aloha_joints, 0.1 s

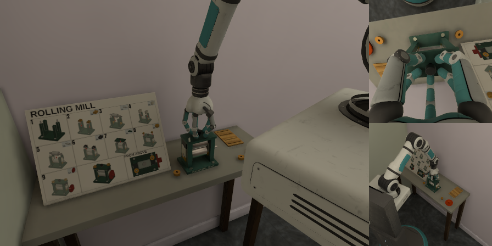R joints 12 49 102 2 29 -26, 572 -101 951, -1 1 -100, 97 22 0, 36, tips 0 -31 147, 27 -9 146, 14 20 147, -13 19 147, -26 -9 146. Torso joints 870. Base. Camera 45 405 1364, 68 -57 -46, -64 -77 0
[0.202, 0.859, 1.780, 0.026, 0.510, -0.449, 0.23, 0.000, -0.031, 0.147, 0.027, -0.009, 0.146, 0.014, 0.020, 0.147, -0.013, 0.019, 0.147, -0.026, -0.009, 0.146, 0.870, 0.000, 0.000, 0.000]

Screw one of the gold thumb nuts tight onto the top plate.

[0.202, 0.859, 1.780, 0.026, 0.510, -0.449, 0.22, 0.000, -0.031, 0.146, 0.028, -0.009, 0.146, 0.014, 0.020, 0.147, -0.013, 0.019, 0.147, -0.028, -0.009, 0.146, 0.870, 0.000, 0.000, 0.000]
